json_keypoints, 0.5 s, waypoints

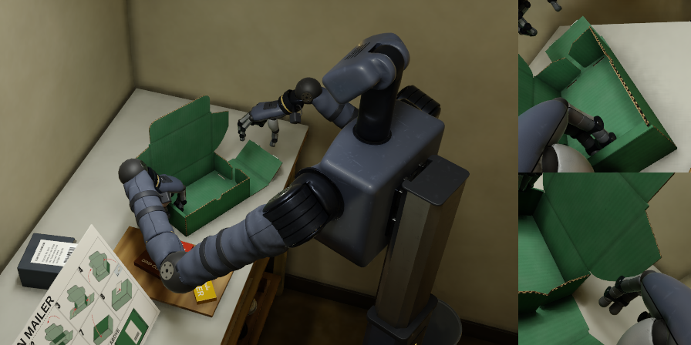R 506 -192 120, 11 10 -99, 85 51 14, 71, tips 15 2 125, 23 88 126, 6 88 126, -10 40 66, -22 39 60. L 533 128 48, 1 1 -100, 9 100 1, 10, tips 15 -30 124, 26 -54 124, 6 -55 124, -10 -43 56, -22 -41 51. Base. Camera -499 1075 1486, 45 -58 -68, -76 -64 4
{"right": {"points": [493.2, -203.9, 238.9, 467.6, -215.6, 113.6, 545.2, -169.1, 126.8], "thumb": [15.1, 1.8, 124.7], "index": [23.4, 88.3, 125.5], "middle": [5.9, 88.1, 125.7], "ring": [-9.9, 40.2, 66.0], "little": [-21.5, 39.2, 59.7]}, "left": {"points": [532.2, 127.7, 168.2, 534.2, 143.1, 48.3, 531.5, 113.5, 48.2], "thumb": [15.0, -29.8, 124.4], "index": [26.3, -54.3, 124.3], "middle": [6.0, -54.5, 123.6], "ring": [-9.8, -43.1, 56.0], "little": [-22.0, -41.4, 51.4]}, "base": [0.0, 0.0, 0.000]}

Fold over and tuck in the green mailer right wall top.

{"right": {"points": [498.5, -224.8, 238.2, 485.8, -235.1, 113.3, 535.9, -178.8, 127.1], "thumb": [15.2, 9.4, 124.6], "index": [23.4, 79.4, 125.5], "middle": [5.8, 80.2, 125.7], "ring": [-9.7, 40.3, 66.8], "little": [-21.2, 39.2, 60.4]}, "left": {"points": [539.2, 118.8, 213.2, 541.5, 145.6, 93.6, 537.0, 95.8, 92.9], "thumb": [14.9, -22.3, 124.5], "index": [24.4, -70.2, 125.4], "middle": [6.0, -70.3, 124.8], "ring": [-9.7, -40.6, 63.6], "little": [-21.1, -38.5, 56.7]}}
